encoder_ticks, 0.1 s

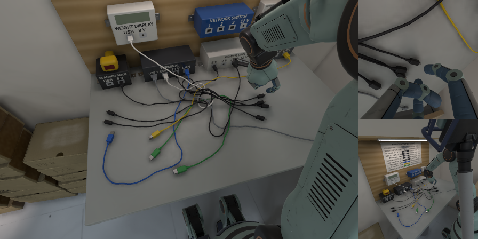R joints 15 8 110 -33 46 92, 416 -223 907, 5 -46 -89, 8 -88 46, 30, tips 0 28 103, 18 10 146, -18 10 147. Torso joints 133. Base. Head -15 56. Camera 55 192 1371, 54 -14 -83, -26 -97 0
2219,2142,3295,1677,2567,3096,30,0,28,103,18,10,146,-18,10,147,133,0,0,2048,1879,2684

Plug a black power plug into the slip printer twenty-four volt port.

2213,2172,3306,1639,2548,3158,31,0,28,102,19,10,146,-18,10,147,133,0,0,2048,1879,2684
